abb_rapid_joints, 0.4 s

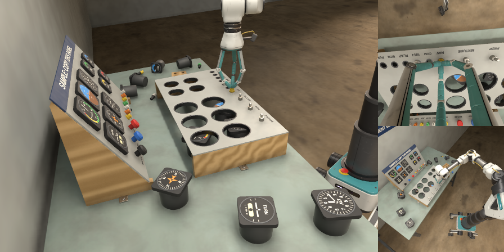R joints 62 64 -81 105 73 -77 12, 521 -375 912, 1 0 -100, 86 51 1, 0, tips 0 -5 199, 4 3 199, -5 3 199. Torso joints 486. Base. Camera 1305 326 1392, -53 -66 -53, -75 66 -8
MoveAbsJ [62.5,63.7,-81.4,105.3,73.2,-77.5,12.2], vmax, fine, tool0;
g_MoveTo 0.0;
Set_thumb [0.0,-5.0,199.0];
Set_index [4.2,2.7,198.9];
Set_middle [-5.2,2.9,198.9];
Set_torso [485.6];
Set_base [0.0,0.0,0.0];

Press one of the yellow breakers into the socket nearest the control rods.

MoveAbsJ [62.5,63.8,-81.2,105.5,73.7,-77.8,12.1], vmax, fine, tool0;
g_MoveTo 33.0;
Set_thumb [0.0,18.0,190.0];
Set_index [-23.8,-13.3,184.9];
Set_middle [20.8,-12.1,185.9];
Set_torso [484.7];
Set_base [-0.4,0.0,0.0];
